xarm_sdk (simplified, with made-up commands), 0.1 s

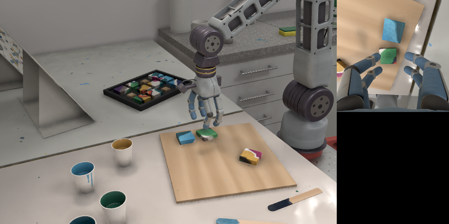R 707 -5 961, 1 -1 -100, 12 -99 1, 52, tips 18 -34 146, 18 34 147, -18 34 147, -18 -34 147. Camera 1116 843 1484, -29 -84 -47, -94 34 -5
arm.set_servo_cartesian([707.1, -5.0, 961.3, 179.4, -0.4, 6.8])
arm.set_gripper_position(353)
arm.move_thumb(18.4, -34.2, 146.4)
arm.move_index(18.4, 34.2, 146.7)
arm.move_middle(-18.4, 34.4, 146.5)
arm.move_ring(-18.4, -33.9, 146.7)

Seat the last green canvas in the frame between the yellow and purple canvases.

arm.set_servo_cartesian([707.6, 8.5, 951.5, 179.9, -0.4, 6.4])
arm.set_gripper_position(350)
arm.move_thumb(18.4, -34.0, 146.4)
arm.move_index(18.4, 34.0, 146.7)
arm.move_middle(-18.4, 34.3, 146.6)
arm.move_ring(-18.4, -34.0, 146.6)
